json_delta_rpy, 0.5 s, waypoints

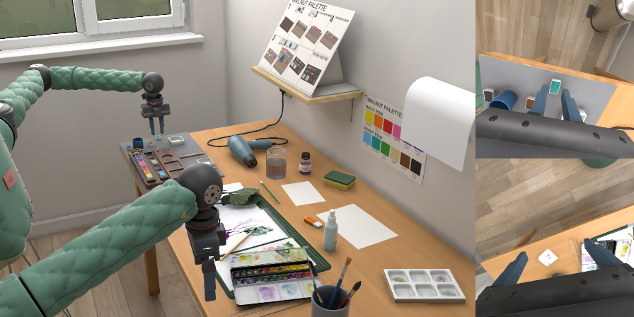R 608 -607 191, 0 0 -100, 0 100 0, 110. L 619 570 46, 0 0 -100, 99 15 0, 27. Base. Camera 483 -1450 857, 21 88 -43, 97 -24 -2

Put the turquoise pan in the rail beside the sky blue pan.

{"right": {"position": {"x": -0.5, "y": -0.6, "z": -0.1}}, "left": {"position": {"x": 0.4, "y": 0.9, "z": -18.8}, "rotation": {"roll": -0.3, "pitch": 0.3, "yaw": 0.5}}, "base": {"forward": 0.0, "left": 0.1, "turn_left": 0.0}}
